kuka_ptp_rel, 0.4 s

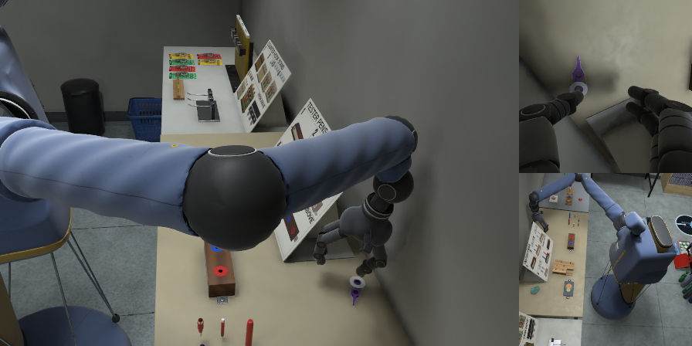R joints 118 55 -125 93 -76 29 -18, 757 -453 71, -11 22 -97, -79 58 22, 75, tips 0 -49 177, 15 47 178, -15 48 178. Torso joints 549. Base. Camera 255 -1064 797, 34 77 -55, 93 -36 7

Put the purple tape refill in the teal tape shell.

PTP_REL {A1 -0.61, A2 -0.34, A3 0.11, A4 -0.81, A5 0.30, A6 0.23, A7 0.31}
GRIP(74.3)
